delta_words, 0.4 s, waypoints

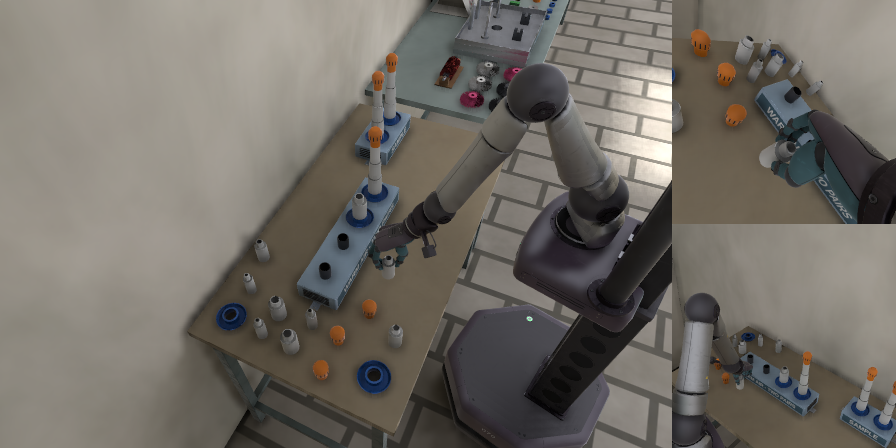R 80 1033 723, 0 100 0, -100 0 6, 25, tips 15 26 124, 25 67 125, 6 66 125, -10 41 58, -21 41 53. Base. Camera 1884, -4 77 64, 100 6 0

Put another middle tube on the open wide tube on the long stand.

R left 30 up 76 away 83 cw 9 close 15t505543479i495475491m499478490r499501499l500501498
